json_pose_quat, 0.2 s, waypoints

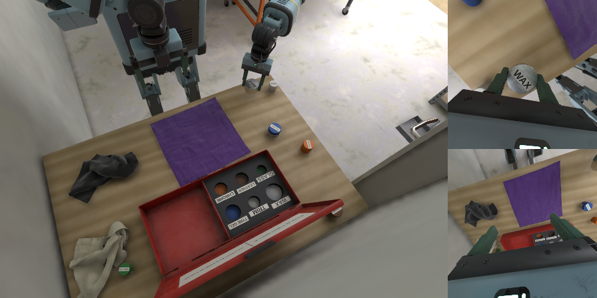R 338 -75 1163, -1 0 -100, 0 100 0, 110. L 268 281 895, 18 -18 -97, -69 -72 0, 57. Base. Camera 837 -153 1690, -39 23 -89, 42 91 5
{"right": {"position": [0.338, -0.075, 1.163], "rotation": [0.004, 0.000, -1.000, 0.000], "gripper": 0.110}, "left": {"position": [0.268, 0.281, 0.895], "rotation": [0.049, 0.920, -0.370, 0.118], "gripper": 0.057}, "base": [0.000, 0.000, 0.000]}

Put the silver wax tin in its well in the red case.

{"right": {"position": [0.366, -0.103, 1.162], "rotation": [-0.001, 0.000, -1.000, 0.000]}, "left": {"position": [0.303, 0.272, 0.909], "rotation": [0.048, 0.923, -0.364, 0.115], "gripper": 0.047}}
